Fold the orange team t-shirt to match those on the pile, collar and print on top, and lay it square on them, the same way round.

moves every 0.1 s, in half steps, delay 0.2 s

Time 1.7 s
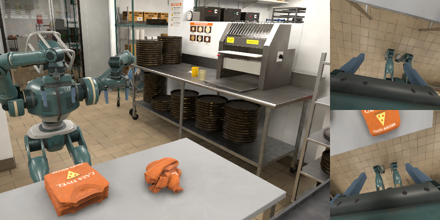C519 R386592535500600500417500443110e314552552 L437609607500600500418500443110e442558681

hold
B501501500
B503504500
B507509500
B511513500
B514517499
B517521499
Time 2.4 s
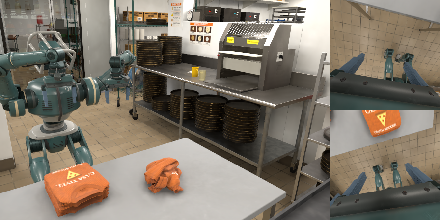C519 R388592535500600500417500444110e316552552 L438609607501600500418500443110e444558681

B521525499
B523528500
B525531500
B527533499
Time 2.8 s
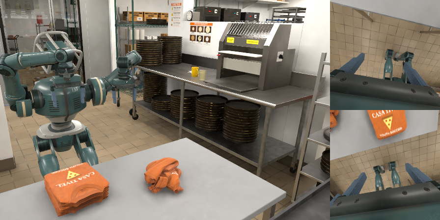C519 R399592534500600500417500444110e327552551 L450609605501600500417500444110e455558680

B529535499
B531537499
B531538499
B532538499
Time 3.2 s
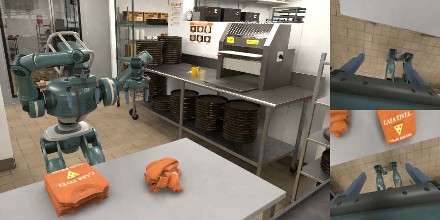C519 R417592532500600500417500444110e345552549 L468609603500600500417500444110e473558678

B532538499
B532539499
B531538499
B529536499
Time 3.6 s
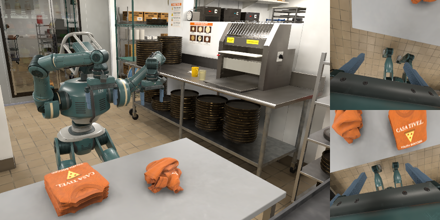C519 R437592530500600500417500444110e366552547 L489609601500600500417500444110e494558675

B528534500
B526532500
B524529499
B521525499
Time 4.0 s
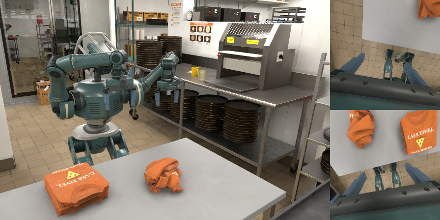C519 R458592528500600500417500444110e386552545 L509609599500600500417500444110e515558673

B519523499
B516519500
B513515500
B509511500
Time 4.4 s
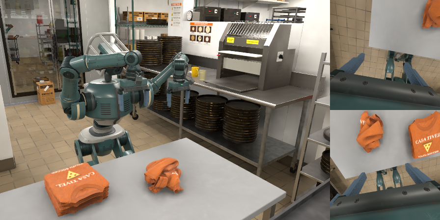C519 R472592527500600500417500444110e400552544 L524609597500600500417500444110e529558672

B505507500
hold
hold
hold
